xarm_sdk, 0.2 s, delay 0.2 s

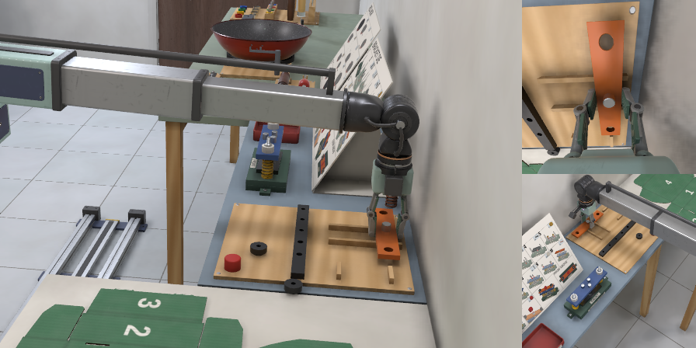R 985 -37 833, 0 0 -100, 100 -1 0, 40. Camera 813 -1337 1487, -5 92 -39, 100 7 4
arm.set_servo_cartesian([985.4, -36.7, 833.0, 179.9, 0.0, 89.2])
arm.set_gripper_position(350)

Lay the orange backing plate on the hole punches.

arm.set_servo_cartesian([983.5, -35.6, 855.5, 179.9, 0.0, 89.2])
arm.set_gripper_position(232)
